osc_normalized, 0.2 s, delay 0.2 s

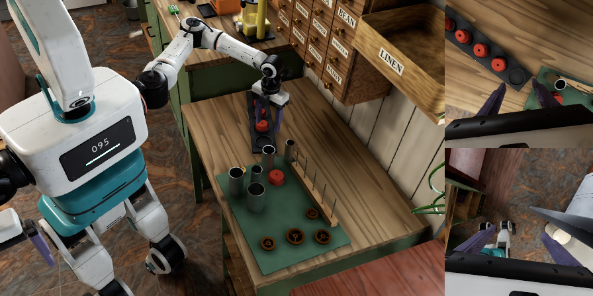R 300 -310 396, -1 0 -100, -22 -97 0, 128. L 200 616 119, 0 1 -100, 100 6 0, 73. Base. Camera 852 -265 1128, -49 48 -72, 71 70 -2

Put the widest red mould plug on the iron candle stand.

[0.000, 0.000, 0.000, 0.000, 0.000, 0.000, -1.00, 0.215, -0.173, 0.068, -0.015, -0.001, 0.172, -0.14, 0.000, 0.000, 0.000]
